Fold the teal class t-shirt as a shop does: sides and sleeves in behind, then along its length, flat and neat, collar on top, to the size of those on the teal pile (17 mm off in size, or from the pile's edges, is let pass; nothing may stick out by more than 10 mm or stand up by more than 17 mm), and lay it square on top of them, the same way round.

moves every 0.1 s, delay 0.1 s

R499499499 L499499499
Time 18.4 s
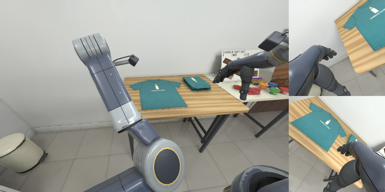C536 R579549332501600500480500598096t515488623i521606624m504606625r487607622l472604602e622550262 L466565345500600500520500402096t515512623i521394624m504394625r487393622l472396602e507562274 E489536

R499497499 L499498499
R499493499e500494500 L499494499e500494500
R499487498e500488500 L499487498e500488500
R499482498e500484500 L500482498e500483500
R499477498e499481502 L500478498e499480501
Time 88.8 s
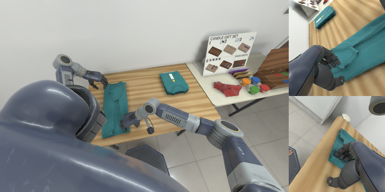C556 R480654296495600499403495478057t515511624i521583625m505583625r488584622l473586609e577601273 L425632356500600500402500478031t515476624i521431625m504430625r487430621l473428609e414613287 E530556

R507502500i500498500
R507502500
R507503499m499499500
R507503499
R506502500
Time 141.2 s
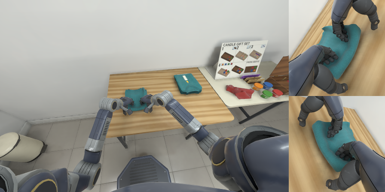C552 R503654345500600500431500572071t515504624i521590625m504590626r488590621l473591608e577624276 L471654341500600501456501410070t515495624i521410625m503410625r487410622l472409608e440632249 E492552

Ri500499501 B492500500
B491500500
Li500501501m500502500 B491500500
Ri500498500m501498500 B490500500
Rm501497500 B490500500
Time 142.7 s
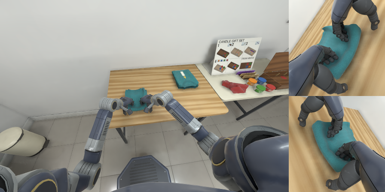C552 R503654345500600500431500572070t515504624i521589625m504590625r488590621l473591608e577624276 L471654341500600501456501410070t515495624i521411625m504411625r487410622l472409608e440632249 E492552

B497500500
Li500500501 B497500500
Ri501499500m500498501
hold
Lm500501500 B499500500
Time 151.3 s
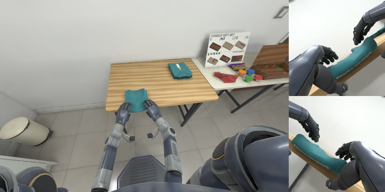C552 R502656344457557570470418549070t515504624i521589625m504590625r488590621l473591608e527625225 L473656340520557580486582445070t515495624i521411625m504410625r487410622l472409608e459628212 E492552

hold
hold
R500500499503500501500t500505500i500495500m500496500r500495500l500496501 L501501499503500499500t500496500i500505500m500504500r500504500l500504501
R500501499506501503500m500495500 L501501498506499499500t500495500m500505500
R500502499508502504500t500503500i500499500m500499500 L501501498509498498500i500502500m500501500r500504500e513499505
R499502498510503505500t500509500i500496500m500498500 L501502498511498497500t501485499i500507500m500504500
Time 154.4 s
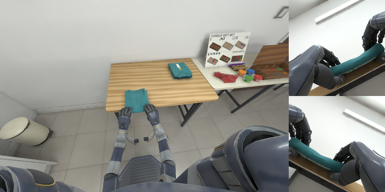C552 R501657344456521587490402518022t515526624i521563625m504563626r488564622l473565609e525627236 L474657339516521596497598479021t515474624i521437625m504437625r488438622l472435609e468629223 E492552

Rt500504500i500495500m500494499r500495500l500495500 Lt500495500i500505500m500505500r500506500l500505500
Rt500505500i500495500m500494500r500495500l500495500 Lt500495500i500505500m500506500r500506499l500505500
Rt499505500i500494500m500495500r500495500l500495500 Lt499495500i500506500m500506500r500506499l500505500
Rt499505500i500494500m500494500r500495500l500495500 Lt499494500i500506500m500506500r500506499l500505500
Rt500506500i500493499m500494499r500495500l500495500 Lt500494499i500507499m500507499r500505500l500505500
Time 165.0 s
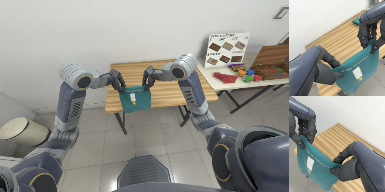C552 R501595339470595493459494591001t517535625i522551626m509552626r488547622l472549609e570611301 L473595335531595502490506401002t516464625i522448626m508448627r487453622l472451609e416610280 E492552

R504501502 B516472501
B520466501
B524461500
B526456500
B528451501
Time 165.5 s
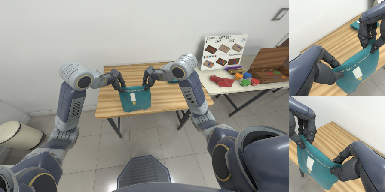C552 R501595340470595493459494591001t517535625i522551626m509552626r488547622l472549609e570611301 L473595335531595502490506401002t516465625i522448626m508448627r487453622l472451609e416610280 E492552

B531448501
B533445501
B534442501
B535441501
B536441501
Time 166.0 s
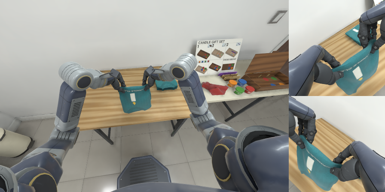C552 R501595339470595493459494591001t517535625i522551626m509552626r488547622l472549609e567611298 L473595335531595502490506401002t516465625i522448626m508448627r487453622l472451609e413610277 E492552

B535441501
B534441501
B533443500
B532446500
B530450501
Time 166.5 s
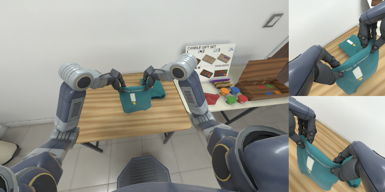C552 R500595339470595493459494591001t517535625i522551626m509552626r488547622l472549609e566611298 L472595335531595502490506401002t516465625i522448626m508448627r487453622l472451609e412610277 E492552

B528454501
B525459501
B521465500
B517470500
B514476500
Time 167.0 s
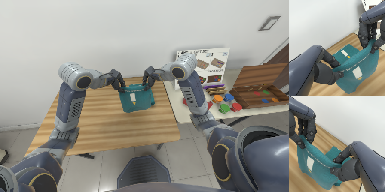C553 R500595339469595493459494591001t517535625i522551626m509552626r488547622l472549609e567611299 L472595335531595502490505401002t516465625i522448626m508448627r487453622l472451609e413610278 E492552

B510483501
B506490500
hold
hold
hold
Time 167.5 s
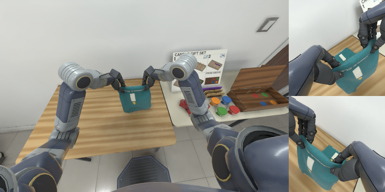C552 R500595339470595493459494591001t517535625i522551626m509552626r488547622l472549609e569611300 L472595335531595502490506401002t516465625i522448626m508448627r487453622l472451609e415610279 E492552

hold
hold
hold
hold
hold
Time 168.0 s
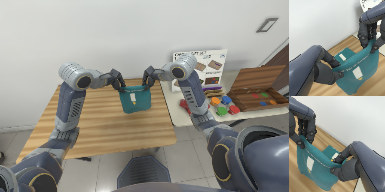C552 R500595339470595493459494591001t517535625i522551626m509552626r488547622l472549609e569611300 L472595335531595502490506401002t516465625i522448626m508448627r487453622l472451609e415610279 E492552

hold
hold
hold
hold
hold
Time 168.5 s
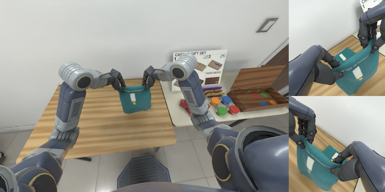C552 R501595339470595493459494591001t517535625i522551626m509552626r488547622l472549609e569611300 L472595335531595502490506401002t516465625i522448626m508448627r487453622l472451609e415610280 E492552

hold
hold
hold
R501500497500499500500 L502499496
R502500494 L503500493500499500500
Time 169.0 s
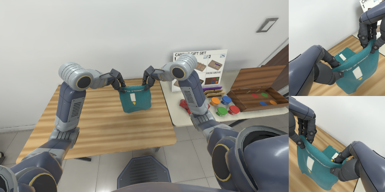C552 R501595339470595493459494591001t517535625i522551626m509552626r488547622l472549609e569611300 L473595335531595502490506401002t516465625i522448626m508448627r487453622l472451609e415610280 E492552

R503500491500499499500 L504501490
R505501489 L505501487
R506502486 L505502486
R506504485 L505504485
R505505485 L505505485
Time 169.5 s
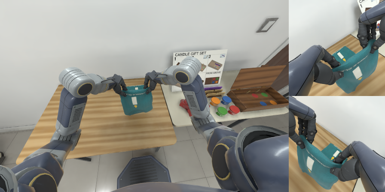C552 R503596334471595493458494591001t517535625i522551626m509552626r488547622l472549609e570613298 L475596329531595503491506401002t516465625i522448626m508448627r487453622l472451609e417612278 E492552

R505506485 L505506485
R505508486 L505508486
R504509488 L504509488499500501500
R503509490499500500500 L504509490
R503509491 L503509491499500500500
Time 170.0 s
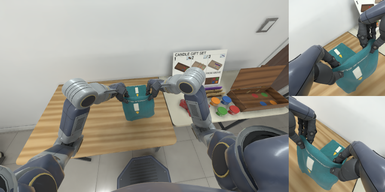C552 R505601327470595493458494591001t517535625i522551626m509552626r488547622l472549609e571618291 L478601322530595502491505401002t516465625i522448626m508448627r487453622l472451609e419616274 E492552

R502508493499500499500 L502507493
R501505495 L501505496
R500505499 L500506499499500500500
R499507503499500500500 L499507503
R499508506 L499508505499500500500
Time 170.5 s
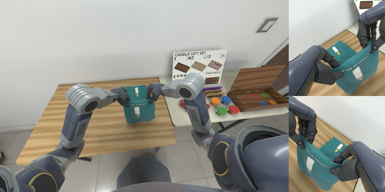C552 R506605325471595491458496591001t517535625i522551626m509552626r488547622l472549609e570622286 L478605321531595501491504400002t516465625i522448626m508448627r487453622l472451609e420619270 E492552

R499508507499500500500 L499508506499500500500
R499507507499500499500 L498507507499500500500
R499507508499500499500 L498508508498500500500
R498507510498500499500 L498507510498500500500
R498507511 L498506512498500500500
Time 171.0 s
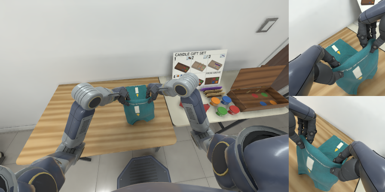C552 R505609330472595489458498591001t517535625i522551626m509552626r488547622l472549609e570623284 L478610325531595498491501400002t516465625i522448626m508448627r487453622l472451609e420621268 E492552

R498506512498500500500 L498506513498500500500e496495505
R497505514497500499500 L498505514497500500500
R497505516497500499500 L497505515497500500500
R498505516497500499500 L497505516497500500500
R498505516497500499500e503492512 L498505516497500500500
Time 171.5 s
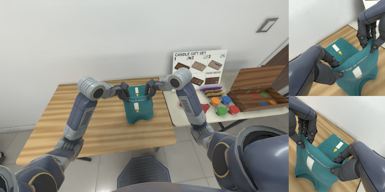C552 R504613338474595483458504591001t517535625i522551626m509552626r488547622l472549609e569621288 L476613333531595493491495401002t516465625i522448626m508448627r487453622l472451609e419619270 E492552

R497504516498500499500 L498505516497500500500
R497505516497500499500 L497505516497500500500
R497505516497500499500 L497505516497500500500
R497505516497500499500 L497505516497500500500
R498505516497501499500 L497505516497500500500
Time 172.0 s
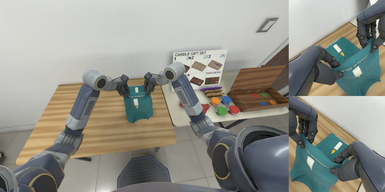C552 R502616346476595478458510590001t517535625i522551626m509552626r488547622l472549609e569616294 L475616342531594487491489401002t516465625i522448626m508448627r487453622l472451609e419615275 E492552

R498505515498501499500 L497505515497500501500
R498506514498500499500 L498505514497499501500
R497506513497500499500 L498506513498500500500
R498506512497500499500 L498506513498500500500
R498505512498500499500 L498506512498500500500
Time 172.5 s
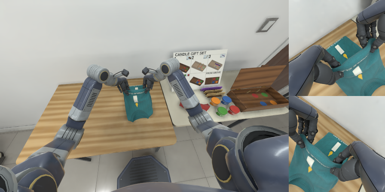C552 R501619355478594473458516590001t517535625i522551626m509552626r488547622l472549609e568613299 L473619350530594482491484402002t516465625i522448626m508448627r487453622l472451609e419612280 E492552

R498505511499500499500 L498505510498500500500
R499505509499500499500 L498505509498500500500
R499505508498500499500 L498505508498500500500
R498505507 L499505507
R499504506499500500500 L499504506499500500500
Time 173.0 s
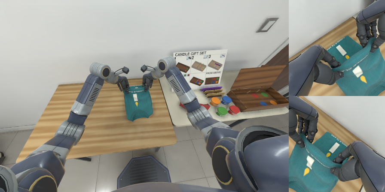C552 R500623361480593469459521589001t517535625i522551626m509552626r488547622l472549609e566610303 L472623357530593477491479403002t516465625i522448626m508448627r487453622l472451609e420609283 E492552

R500501503
L500500500
L500499499
hold
R500500499
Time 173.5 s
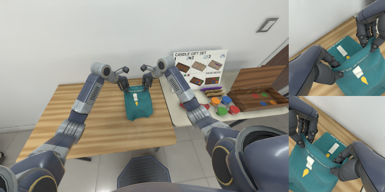C552 R500623363480593468459521589001t517535625i522551626m509552626r488547622l472549609e565609304 L472624358530592476491478403002t516465625i522448626m508448627r487453622l472451609e420609284 E492552

hold
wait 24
R500501502 L500501502499499500500
R499504505499500499500 L499503505
R499505507 L498504506499500500500
R499505507499500500500 L498505507498500500500e499493505
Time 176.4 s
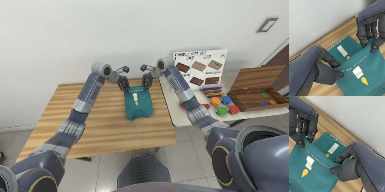C552 R500624364480593468459522589001t517535625i522551626m509552626r488547622l472549609e565609304 L472624359530592476491478403002t516465625i522448626m508448627r487453622l472451609e421608285 E492552

R499505508499500500500 L499505508
R499505508499500499500 L499505508499500500500
R498506509499500499500 L498506509
R498507510499500500500 L498506510499500500500
R498507510499501500500 L498507510498500500500
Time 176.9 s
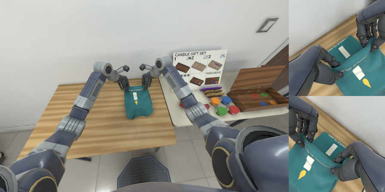C552 R499628368481592466459524588001t517535625i522551626m509552626r488547622l472549609e563607306 L471628363530591473491475404002t516465625i522448626m508448627r487453622l472451609e421606287 E492552

R498507511499501499500 L498508510
R498508511499500499500 L498508511499500500500
R499508511499500500500 L498508511
R499508511499500500500 L498508511499500500500
R498508511 L498508511
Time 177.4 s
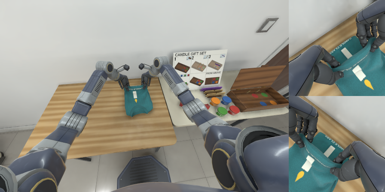C552 R498633375482591463460527587001t517535625i522551626m509552626r488547622l472549609e560603309 L470632370530591471491472404002t516465625i522448626m508448627r487453622l472451609e423603291 E492552

R498508511499500500500 L498508511499500501500
R498508510499500499500 L498508510
R499508510 L498507510499500500500
R499507509499500500500 L498507509
R499507509 L499507508499499500500
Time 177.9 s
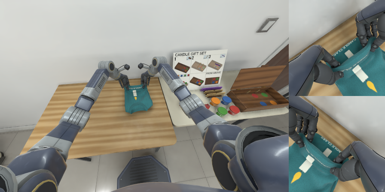C552 R496638382483590461460529587001t517535625i522551626m509552626r488547622l472549609e556599313 L469638377530590468491470405002t516465625i522448626m508448627r487453622l472451609e427599295 E492552

R498506508499500499500 L499507508499499500500
R499506507 L499506507499500500500
R499505506499500499500 L498505506499500500500
R499504505 L499504505499500500500
R499503504 L499504504
